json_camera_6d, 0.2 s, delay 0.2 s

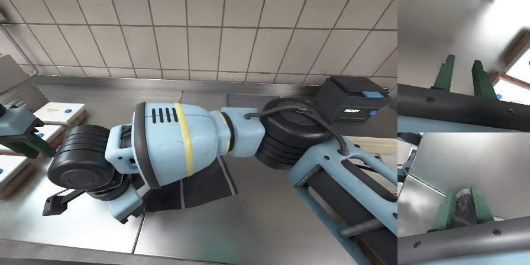R -159 181 357, -1 70 71, -68 -52 51, 28. L -387 49 353, -1 63 78, -99 7 -7, 29. Base. Head 3 46. Camera 406, 0 -70 -72
{"right": {"position": [-0.159, 0.181, 0.357], "rotation": [-0.729, 0.485, -0.483, -0.684, -0.522, 0.509], "gripper": 0.028}, "left": {"position": [-0.387, 0.049, 0.353], "rotation": [0.104, 0.775, -0.624, -0.994, 0.074, -0.074], "gripper": 0.029}, "base": [0.000, 0.000, 0.000], "head": [0.050, 0.798]}

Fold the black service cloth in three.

{"right": {"position": [-0.155, 0.162, 0.340], "rotation": [-0.702, 0.515, -0.491, -0.712, -0.507, 0.486], "gripper": 0.028}, "left": {"position": [-0.387, 0.049, 0.353], "rotation": [0.104, 0.775, -0.623, -0.994, 0.074, -0.074], "gripper": 0.029}, "base": [0.000, 0.000, 0.000], "head": [0.050, 0.799]}
